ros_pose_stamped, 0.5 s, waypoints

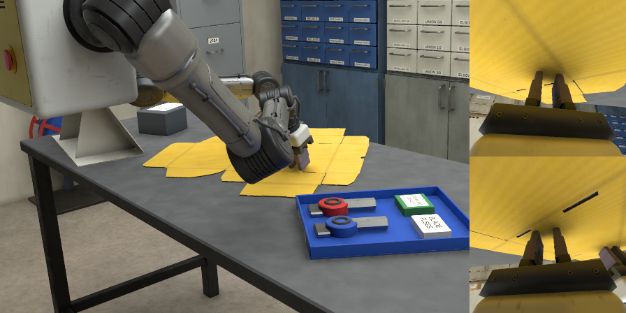R 594 32 21, 38 6 -92, -15 99 0, 21. L 711 212 21, 37 -5 -93, 11 99 0, 20. Base. Camera -386 -1094 484, 55 79 -28, 81 -59 -7
right_pose: {position: {x: 0.5944, y: 0.0319, z: 0.0214}, orientation: {x: -0.076, y: 0.977, z: 0.016, w: 0.197}}
right_gripper: {position: 0.0212}
left_pose: {position: {x: 0.7112, y: 0.2116, z: 0.0212}, orientation: {x: 0.054, y: 0.980, z: -0.013, w: 0.191}}
left_gripper: {position: 0.0203}
base: {forward: 0.0000, left: 0.0000, turn_left: 0.000}

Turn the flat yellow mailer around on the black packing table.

right_pose: {position: {x: 0.5508, y: 0.0329, z: 0.0135}, orientation: {x: 0.039, y: 0.981, z: -0.005, w: 0.190}}
right_gripper: {position: 0.0210}
left_pose: {position: {x: 0.7089, y: 0.1801, z: 0.0142}, orientation: {x: 0.170, y: 0.967, z: -0.033, w: 0.188}}
